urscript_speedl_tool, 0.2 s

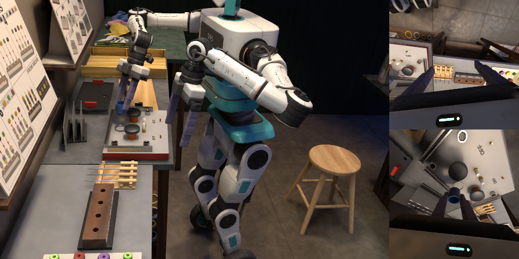R -235 677 1302, -27 91 -31, 75 0 -66, 37. L -15 594 991, -20 98 -8, 37 0 -93, 128. Base. Camera 806, 3 51 86, 100 -7 0

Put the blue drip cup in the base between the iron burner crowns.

speedl(in_tool([-0.019, 0.062, 0.146, 0.13, -0.03, 0.22]), a=5) # right
rq_move(202) # right
speedl(in_tool([0.000, 0.000, 0.000, 0.00, 0.00, 0.00]), a=5) # left
rq_move(0) # left
set_base([0.000, 0.000, 0.00])
